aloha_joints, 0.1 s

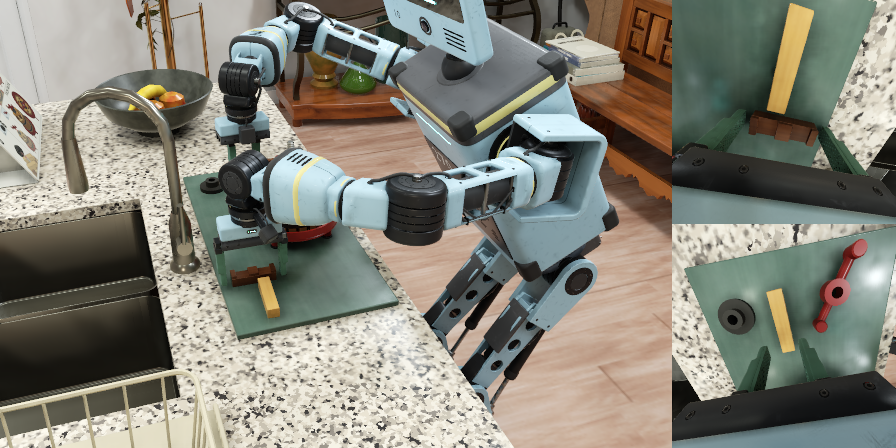R joints 142 35 -110 94 -72 83 -40, 538 -189 75, 1 -1 -100, -100 -8 -1, 40. L joints 126 26 -97 75 -82 88 -43, 601 160 31, -1 -1 -100, 100 -3 -1, 102. Torso joints 389. Base. Camera 801 1272 814, -27 -81 -52, -95 31 0
[2.202, 0.459, -1.695, 1.315, -1.424, 1.538, -0.749, 0.92, 2.479, 0.614, -1.923, 1.646, -1.252, 1.447, -0.697, 0.37, 0.389, 0.000, 0.000, 0.000]

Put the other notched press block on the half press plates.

[2.201, 0.458, -1.695, 1.315, -1.424, 1.538, -0.749, 0.65, 2.479, 0.614, -1.923, 1.645, -1.252, 1.447, -0.697, 0.37, 0.389, 0.000, 0.000, 0.000]
